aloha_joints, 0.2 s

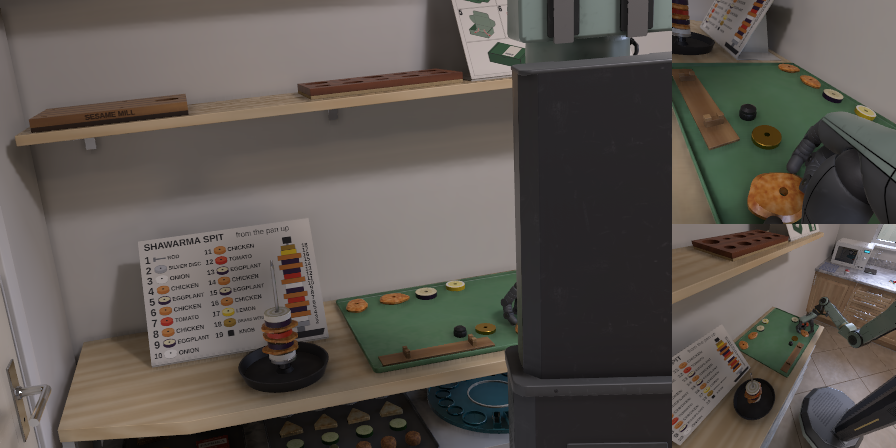R joints 18 12 87 44 -101 -56, 521 19 891, -27 24 -93, 60 80 3, 35, tips 22 19 135, 21 93 136, 8 53 89, -13 48 80. Torso joints 748. Base. Camera -1034 226 1617, 95 13 -28, 11 -99 -9
[0.314, 0.217, 1.524, 0.769, -1.761, -0.975, 0.30, 0.022, 0.019, 0.135, 0.021, 0.093, 0.136, 0.008, 0.053, 0.089, -0.013, 0.048, 0.080, 0.748, 0.000, 0.000, 0.000]

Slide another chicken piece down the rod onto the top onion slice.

[0.312, 0.211, 1.517, 0.768, -1.749, -0.983, 0.28, 0.021, 0.021, 0.135, 0.021, 0.092, 0.137, 0.008, 0.053, 0.089, -0.013, 0.048, 0.080, 0.748, 0.000, 0.000, 0.000]
